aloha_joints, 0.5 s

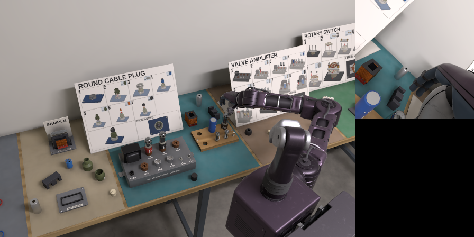R joints 88 73 -94 109 44 -57 64, 543 -337 152, 19 -6 -98, 96 -21 20, 46, tips 12 10 104, 20 69 106, 5 69 105, -9 34 55, -19 34 49. Torso joints 682. Base. Camera -213 533 1162, 56 -45 -69, -60 -80 4
[1.539, 1.271, -1.649, 1.909, 0.768, -0.996, 1.122, 0.57, 0.012, 0.010, 0.104, 0.020, 0.069, 0.106, 0.005, 0.069, 0.105, -0.009, 0.034, 0.055, -0.019, 0.034, 0.049, 0.682, 0.000, 0.000, 0.000]

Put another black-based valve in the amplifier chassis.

[1.583, 1.297, -1.694, 1.862, 0.817, -0.979, 1.083, 0.58, 0.013, 0.010, 0.104, 0.020, 0.069, 0.106, 0.005, 0.069, 0.105, -0.009, 0.033, 0.055, -0.018, 0.034, 0.048, 0.683, 0.000, 0.000, 0.000]
